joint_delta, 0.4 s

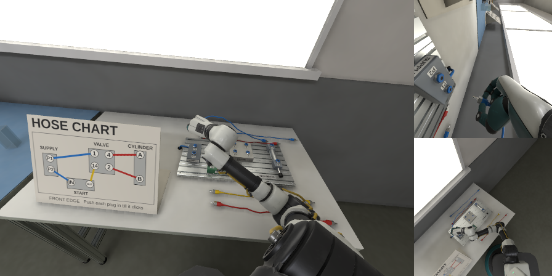R joints 7 44 119 12 -49 -24, 549 -433 130, 58 -61 -55, 79 59 17, 2, tips 18 35 106, 18 59 108, 6 44 63, -10 42 56, -22 42 51. Torso joints 259. Base. Head -41 36. Camera 111 -62 565, 55 -53 -65, -65 -76 7

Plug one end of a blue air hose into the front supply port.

R407494567461556412498t503520488i504480487m500500500r500499501l500500500 B500500500
